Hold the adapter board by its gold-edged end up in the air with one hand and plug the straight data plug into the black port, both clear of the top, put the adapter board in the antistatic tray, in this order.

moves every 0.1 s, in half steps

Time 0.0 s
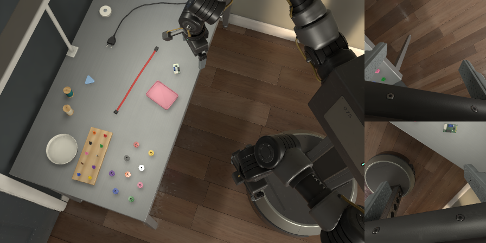C571 R507803418500600500457500590110e552715458 L543794307500600500544500410110e586714263

hold
R500504500 L500504500
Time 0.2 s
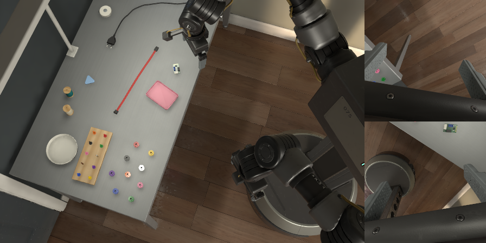C571 R507803418500600500456500590110e552715458 L543794307500600500544500410110e586714263

R500514500e500514500 L500514500e500514500
R500530500e500530500 L500530500e500530500
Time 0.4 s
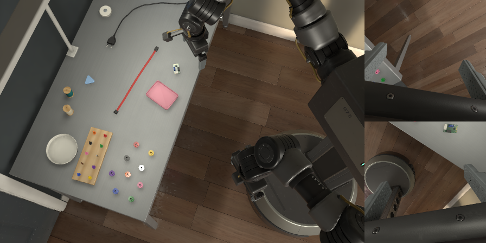C571 R508805418500600500456500590110e552716458 L543796307500600500544500410110e586715263

R500544500e500544500 L500544500e500544500
R500554500e498550501 L500554500e497550499
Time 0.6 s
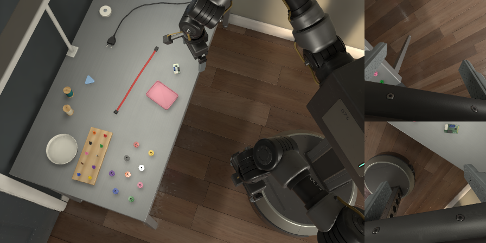C571 R507810418500600500456500590110e552721458 L543800307500600500544500410110e586719263

R502554499e498550501 L500554500e497550499
R502548499e498546501 L500548500e499548498
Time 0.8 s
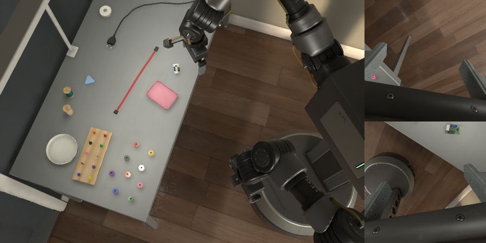C571 R507816418500600500456500590110e551726458 L543806307500600500544500410110e586724263

R500542500e500544500 L502542499e500544500
R500544500e500546500 L502546499e499546498
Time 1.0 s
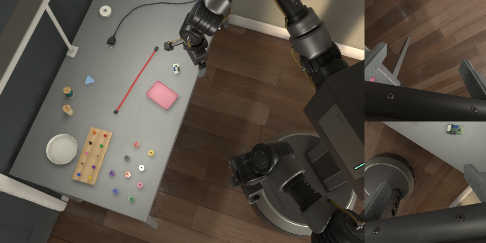C571 R507820418500600500456500590110e551730458 L543810307500600500544500410110e586729263

R500544500e500546500 L502544499e500544500
R500542500e500544500 L500542500e500544500
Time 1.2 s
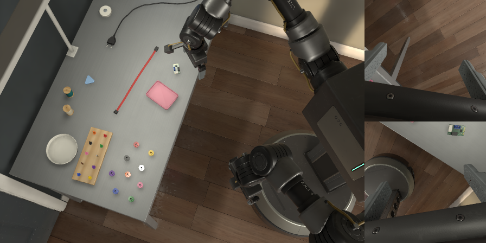C571 R507825418500600500456500590110e551735458 L543815307500600500544500410110e586734263

R500542500e500542500 L500540500e500542500
R502540499e502540499 L500540500e500540500
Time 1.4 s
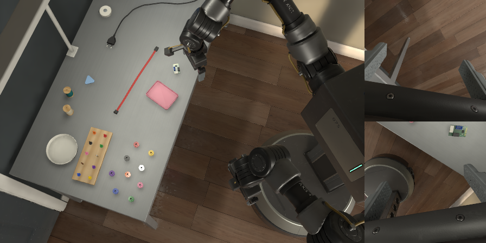C571 R507829418500600500456500590110e551739458 L543819307500600500544500410110e586738263

R502540499e500542500 L500542500e500542500
R500536500e502540499 L500538500e503540501
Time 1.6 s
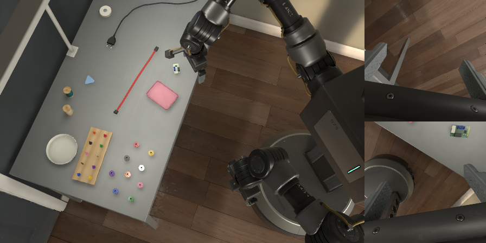C571 R508833418500600500456500590110e551743458 L543823307500600500544500410110e586742263

R500528500e504536498 L500528500e505534502
R500514500 L500514500
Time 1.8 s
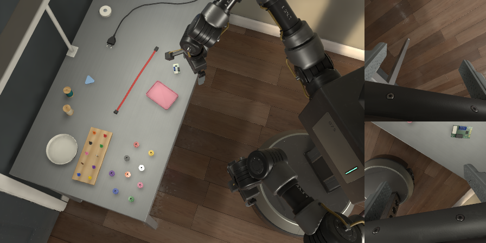C571 R507836418500600500456500590110e552747458 L543826307500600500544500410110e586746263

hold
L502500499
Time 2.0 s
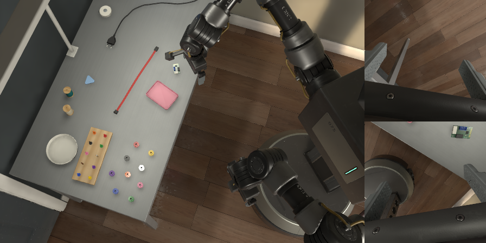C571 R507835418500600500456500590110e552748458 L543826307500600500544500410110e586746263

hold
hold
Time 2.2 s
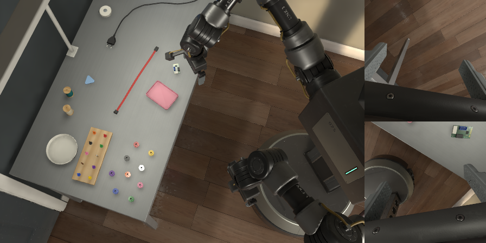C571 R507835418500600500456500590110e552748458 L543826307500600500544500410110e586746263

hold
R484508523500492500460
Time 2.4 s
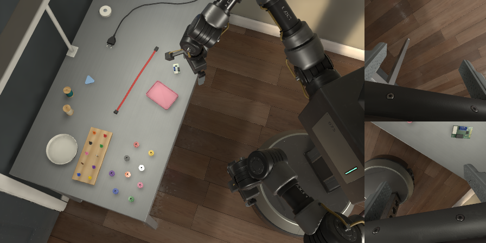C571 R507836418500600500456500590110e552748458 L543826307500600500544500410110e586746263

R465514548500482500460
R443524576500472500460
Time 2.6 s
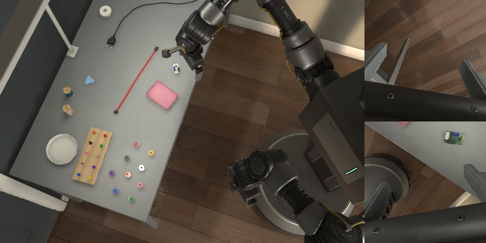C571 R503837424500600500449500586103e551749459 L543826307500600500544500410110e586746263

R431530593500466500500
R426532600501464502460
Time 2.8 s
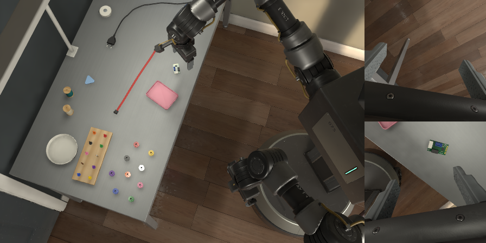C571 R496841433501600499439501579074e550752459 L543826307500600500544500410110e586746263

R425532602501462502460
R425530602501462502463
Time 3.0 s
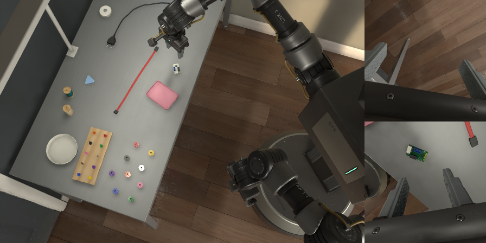C571 R488844444501600499429501570045e547754458 L543826307500600500544500410110e586746263

R425532602503464501500
R426540600503464501500
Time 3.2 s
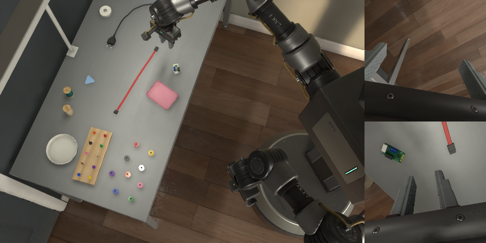C571 R481847454501600499421501561030e542756455 L543826307500600500544500410110e586746263

R433548592501466502500
R453556564501476502500
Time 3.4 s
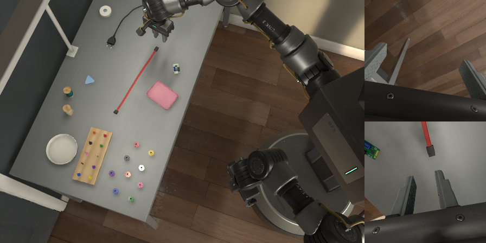C571 R474852463501600499414501552030e536761451 L543826307500600500544500410110e586746263

R477558531
R492542511501496502500
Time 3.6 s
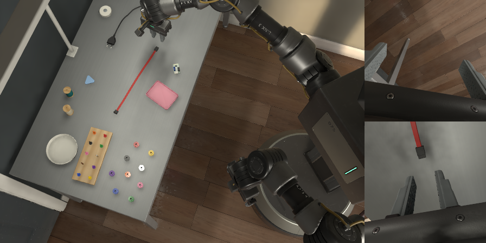C571 R473858465501600500413501550030e533766450 L543826307500600500544500410110e586746263

R498516501
hold
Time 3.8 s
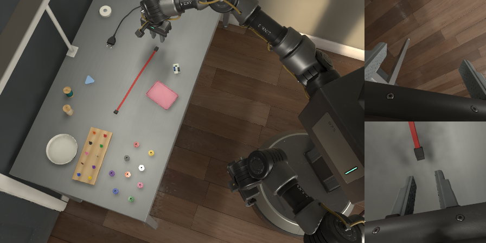C571 R472859465501600500413501549030e533767450 L543826307500600500544500410110e586746263

hold
hold
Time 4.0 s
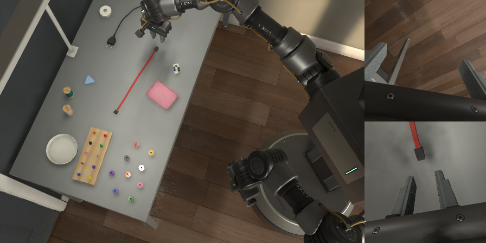C571 R472859465500600500413500549030e533767451 L543826307500600500544500410110e586746263

R495518489501500502494
R491534476
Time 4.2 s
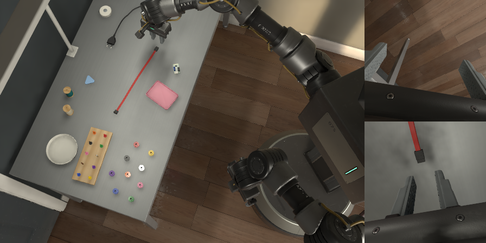C571 R472861464500600500413500549030e533768451 L543826307500600500544500410110e586746263

R490542474
R493538481
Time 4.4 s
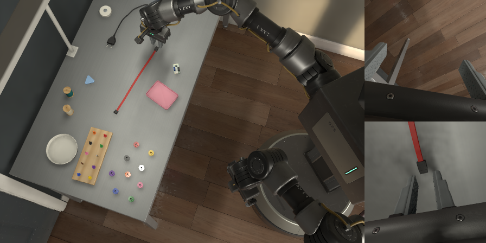C571 R471865461500600500413500549024e531770450 L543826307500600500544500410110e586746263

R498528490
R500518496
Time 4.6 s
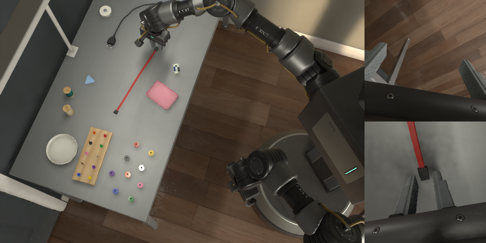C571 R470868460500600500413500549024e530772450 L543826307500600500544500410110e586746263

R500508500
hold
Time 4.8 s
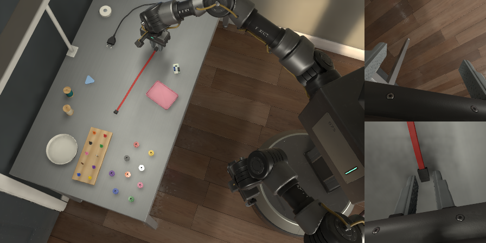C571 R470869460500600500413500549024e530773450 L543826307500600500544500410110e586746263

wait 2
R500498500500500500476
hold
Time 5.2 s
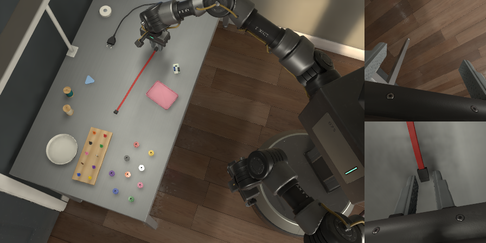C571 R470869460500600500413500549024e530773450 L543826307500600500544500410110e586746263

hold
hold
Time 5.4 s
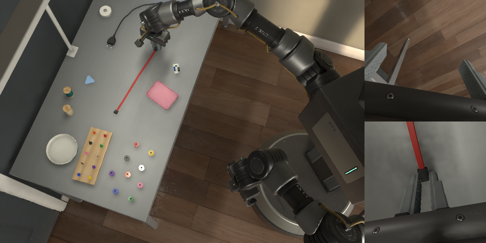C571 R470869460500600500413500549013e530773450 L543826307500600500544500410110e586746263

hold
hold
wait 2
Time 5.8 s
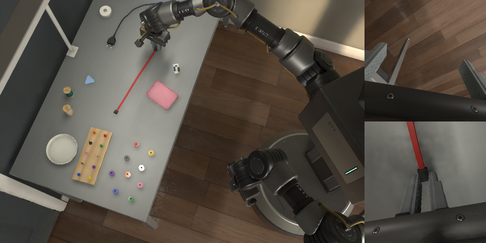C571 R470869460500600500413500549013e530773450 L543826307500600500544500410110e586746263

R502478499 L498494510505500502460
R499454498501498502500 L498488523509500505460e508490498
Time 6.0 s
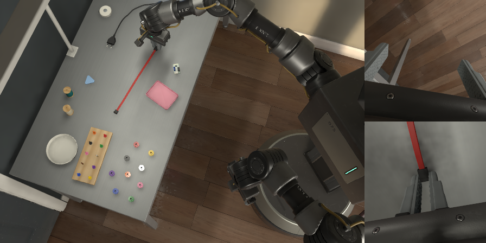C571 R470866460499600500413500549013e530772450 L543826309500600502544502410098e586747263

R496424495503498507500 L497480535513502505460e513484498
R496406495506498513500 L496476542517502507460e511488495
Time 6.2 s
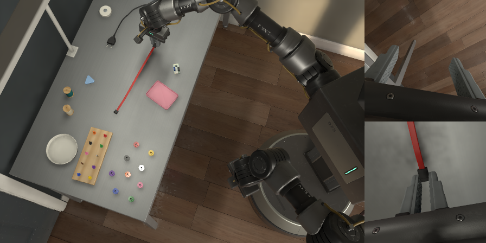C571 R470858460496600501412496548013e532768450 L542824312498600507543507410070e587745263

R492390493509500520500 L494472552521502508460
R489386492510500522500 L492468557524502509460
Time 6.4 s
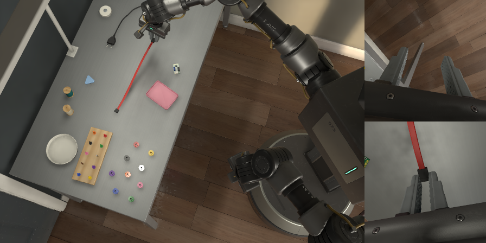C571 R469847459489599505413488548013e537761451 L542821318495599514542515411044e588744262

R489382490511498523500 L491466560525502510471
R489382490511498523500 L489466561525502510500
